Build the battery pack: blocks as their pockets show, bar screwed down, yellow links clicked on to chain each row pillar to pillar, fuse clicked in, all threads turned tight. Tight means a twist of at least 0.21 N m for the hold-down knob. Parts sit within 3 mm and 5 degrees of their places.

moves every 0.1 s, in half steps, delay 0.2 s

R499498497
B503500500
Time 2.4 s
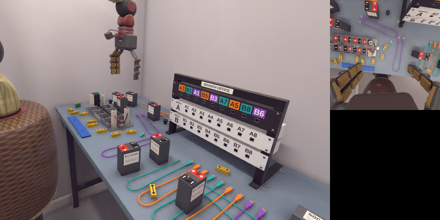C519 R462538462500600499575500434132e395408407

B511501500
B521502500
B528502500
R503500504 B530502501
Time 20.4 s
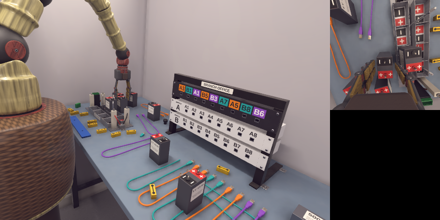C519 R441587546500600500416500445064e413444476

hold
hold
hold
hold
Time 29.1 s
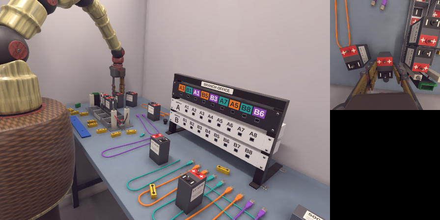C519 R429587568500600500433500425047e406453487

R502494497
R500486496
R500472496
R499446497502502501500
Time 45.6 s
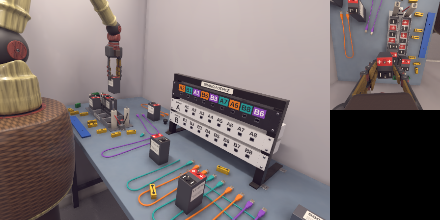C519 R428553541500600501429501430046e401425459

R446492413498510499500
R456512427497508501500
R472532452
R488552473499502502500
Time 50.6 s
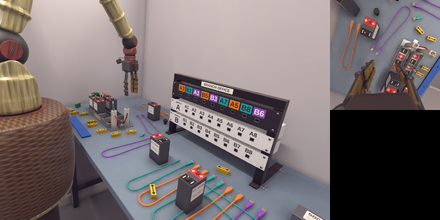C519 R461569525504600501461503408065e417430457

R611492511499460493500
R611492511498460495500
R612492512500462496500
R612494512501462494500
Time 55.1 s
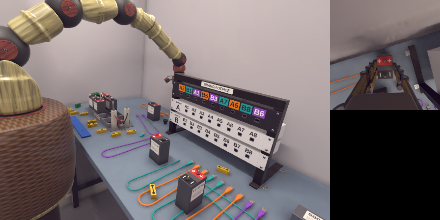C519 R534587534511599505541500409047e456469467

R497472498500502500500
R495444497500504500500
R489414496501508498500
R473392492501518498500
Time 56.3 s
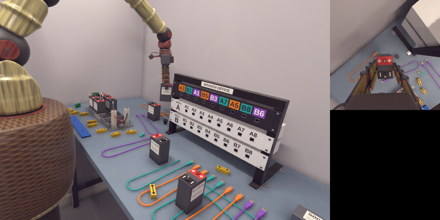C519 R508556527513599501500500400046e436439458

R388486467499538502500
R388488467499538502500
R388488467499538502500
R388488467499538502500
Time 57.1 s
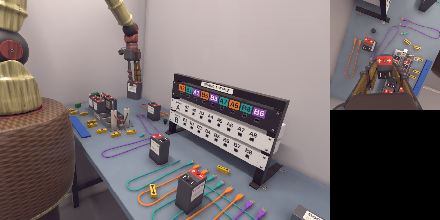C519 R462553515511599494449500414046e411422447

R389488468501538503500
R391492469501532503500
R400500470499524502500
R421520477499514502500e479496504
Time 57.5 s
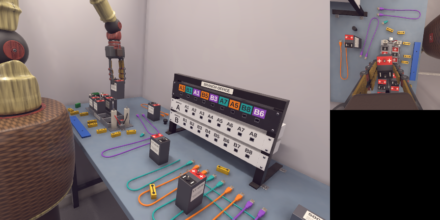C519 R439552509509599492428501430046e400417440

R449540485e496508528
R477558492499502502500
R493564496
R499564497
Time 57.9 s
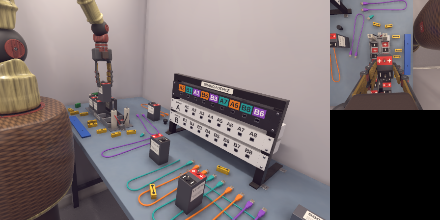C519 R425558505508599491422500437046e395416439

R499558497
R499542497
R498526495
R500508496
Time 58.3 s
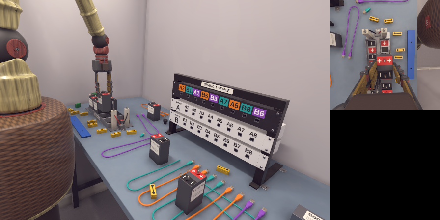C519 R425572505508599490422500437046e397421447

R500498496
hold
hold
hold
hold
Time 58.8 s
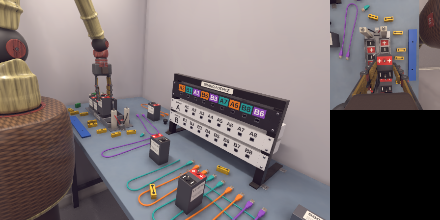C519 R425575505508599490422500437046e398423450

hold
R502492497
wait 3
R497500498
R494510499501500498500
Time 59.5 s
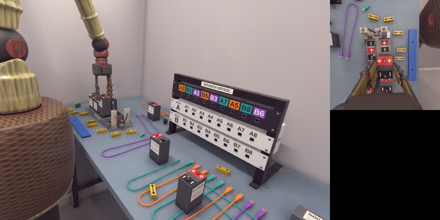C519 R425575505508599490422500437046e398423450

R495520497
R499522497
R501524498
R501524498
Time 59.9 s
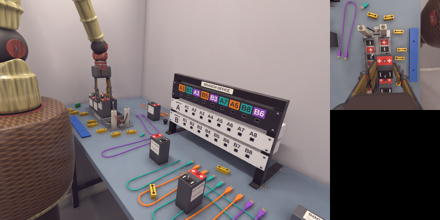C519 R424579505509599490422501437046e399425452

R499520497
R499514497
hold
hold
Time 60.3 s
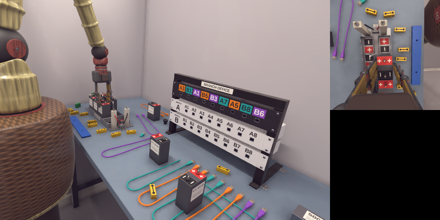C519 R424585505508599490422501437046e400429456

R499500497500500500510
R499500497500500500509
hold
hold
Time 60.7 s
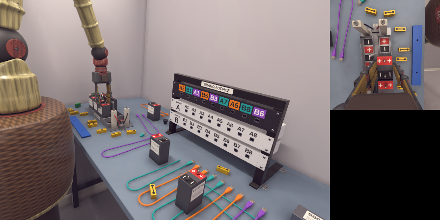C519 R424586505508599490422501437046e400429456

hold
R500498496
R500494496
R500486496
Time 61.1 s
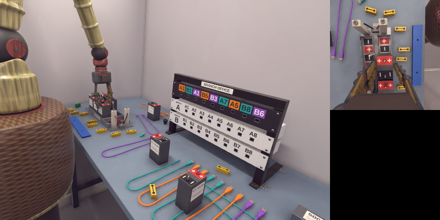C519 R424586505509599490422501437056e400430457

R500474496
R500454496
R505436491500498500509
R521430470
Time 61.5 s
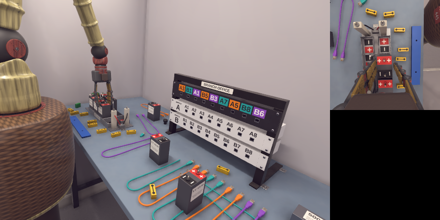C519 R424584504509599491422501437056e400428455

R541438443500494500500
R559460423499488502500
R567482409497482501500
R570496406497476501500
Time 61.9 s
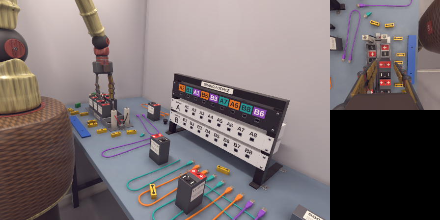C519 R430571497509599492424501434056e399421444

R569498408497470501500
R568496405497468501500
R569496404497466501500
R569496404497466501500
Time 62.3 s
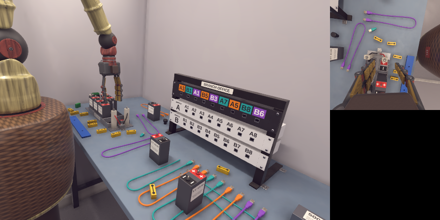C519 R444570479509599492437499422065e402417434

R570496406496466500500
R570496406496466500500
R570496406497466501500
R569496404497466501500
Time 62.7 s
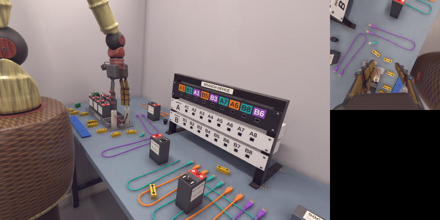C519 R457569460509599493458498409065e407415425

R569494404497466501500
R570494406497466501500
R570496406497466501500
R570496406497466501500
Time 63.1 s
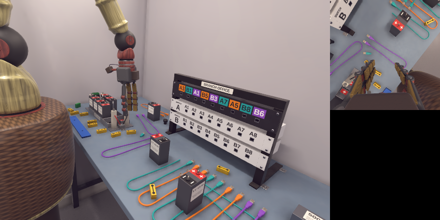C519 R471569442508600495480497402065e412414417

R568496405496466503500
R568496405496466503500
R570496406497466501500
R569496408499466502500
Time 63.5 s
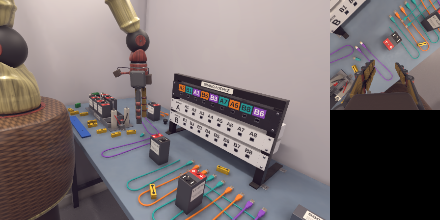C519 R486568423507600497504497400065e419415411

R568494407499466502500
R568494407498466503500
R568496407496466503500
R568496407497466501500
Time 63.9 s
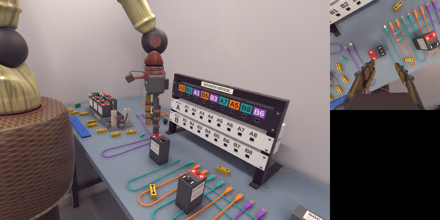C519 R500568404505600499528498404065e428417403

R567496409499468502500
R567494409498468503500
R567494409498468503500
R567494409499472502500
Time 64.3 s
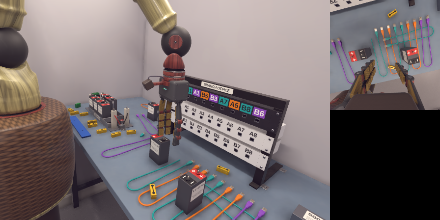C519 R514567386502600500549499413065e438422395

R563500411499478502500
R552514426498486499500
R537530445498492499500
R518534471
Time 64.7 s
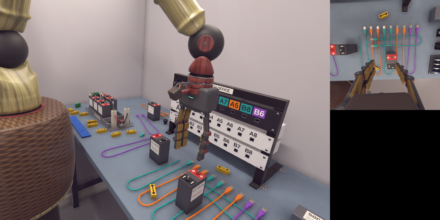C519 R528568367500600501565501424065e448429386

R506526490
R497512501
hold
hold
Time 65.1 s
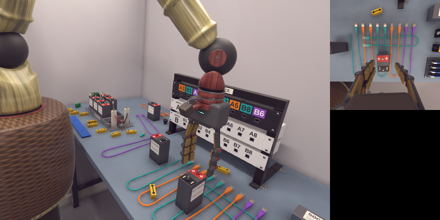C519 R532574362500600500566500425065e454435381

R498498499
R498500499
R494504499
R488510500
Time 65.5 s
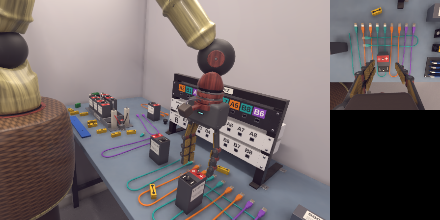C519 R532574362500600500566500425065e455435381

R486526501
R487540499
R489544499
R496536500
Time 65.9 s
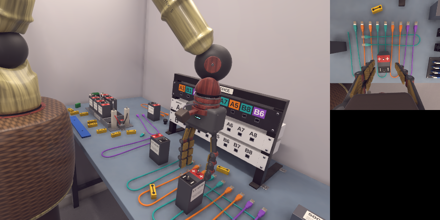C519 R530579362500600500566500425065e455436381

R497524501
R497514501500500500500
R496506500
hold
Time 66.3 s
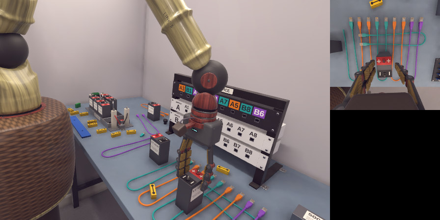C519 R530586362500600500566500425065e458440380

hold
R497496501500500500469
hold
hold
hold
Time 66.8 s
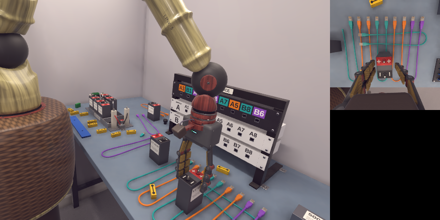C519 R530587362500600500566500425065e459441380

hold
hold
hold
hold
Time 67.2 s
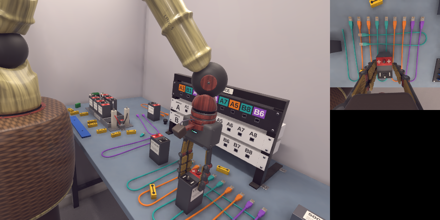C519 R529587362500600500566500425047e459441380

hold
hold
hold
R498486499
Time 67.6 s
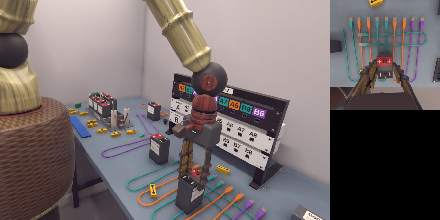C519 R529587362500600500566500425046e459441380

R497472501500498500500
R495442504
R491416511501494498500
R482390524501490498500
R473386540500484500500
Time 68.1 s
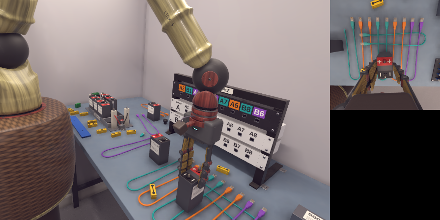C519 R529583362499600500567501426046e457439381

R463400559498478499500
R453422577500474500500
R445444591500472500500
R442462596502470501500
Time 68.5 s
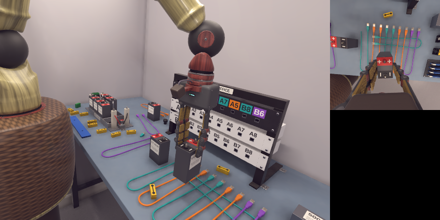C519 R525563370500600500574500433046e445426387

R438478600502468501500
R438486600502468501500
R438488603500470500500
R438490603502470501500
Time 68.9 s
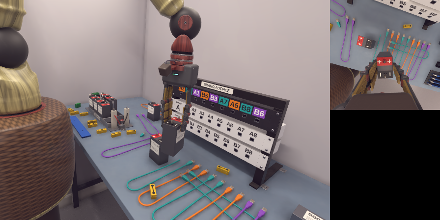C519 R513556389501600500587499450046e433418396

R438490603502468501500
R437490602502468501500
R437488602500470500500
R437488602502470501500
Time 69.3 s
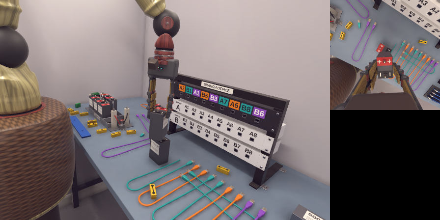C519 R501555410500600500595499470046e424414403

R437488602502468501500
R438490603502468501500
R438490603502470501500
R438490603502470501500
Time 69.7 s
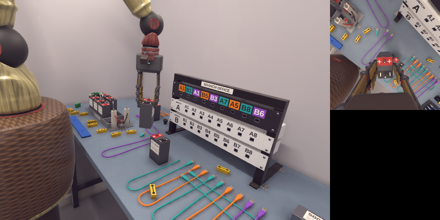C519 R489554431501600499600499492046e416412410

R437490602502470501500
R436490604502468501500
R438488603502468501500
R438488603502468501500
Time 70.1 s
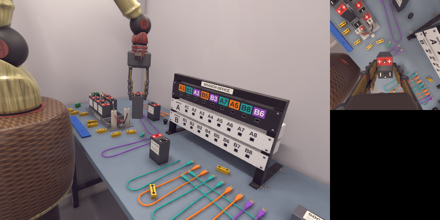C519 R477554451501600499599500513046e410411416

R438490603502470501500
R438490603502470501500
R439490601502470501500
R439488601502468501500
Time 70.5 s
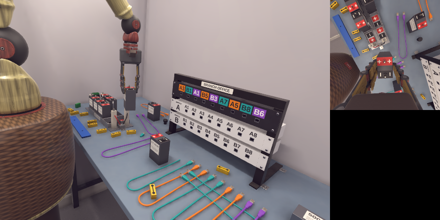C519 R464553472500600499594500534046e407411422

R439488601502470501500
R441488602502474501500
R440492600502480501500
R444498593502486501500
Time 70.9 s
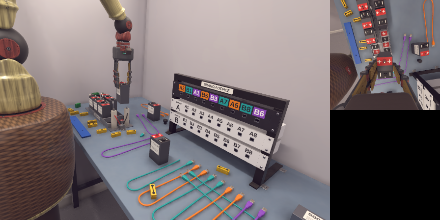C519 R452552493501600499584500554046e404412431

R458516573502492501500
R471538548502496501500
R487556523
R496562507
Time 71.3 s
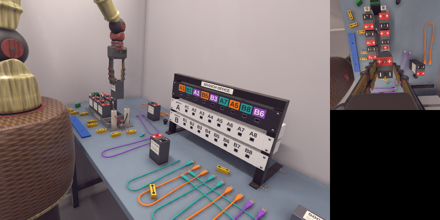C519 R441553512501600499578500562046e403416441

R500564500
R501562498
R501548498
R501528498
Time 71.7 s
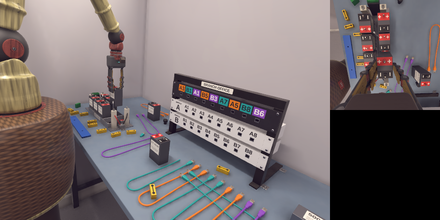C519 R439567515500600499578500563046e406422450

R499508497
R500498496
hold
hold
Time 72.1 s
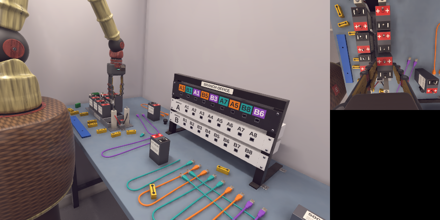C519 R439575516500600499578500563046e408426454

R501502498
R501512498
R501520498
R501520498
